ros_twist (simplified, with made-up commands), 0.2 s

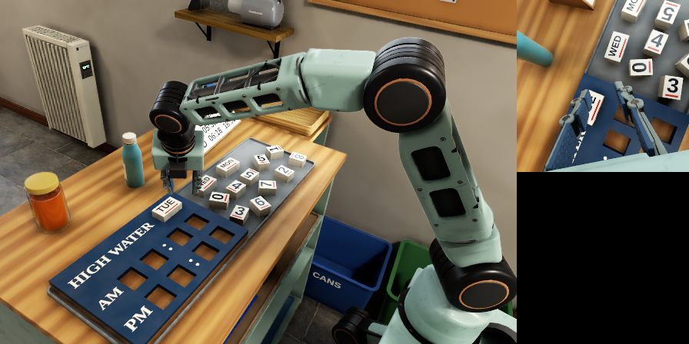R 607 108 101, 29 -30 -91, -73 -68 -1, 42. Base. Camera 104 566 638, 45 -68 -58, -79 -60 9

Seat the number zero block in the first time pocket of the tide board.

twist: {linear: {x: -0.049, y: -0.105, z: -0.003}, angular: {x: -0.06, y: -0.10, z: 1.69}}
gripper: {position: 0.042}
cmd_vel: {linear: {x: 0.000, y: 0.000}, angular: {z: 0.00}}
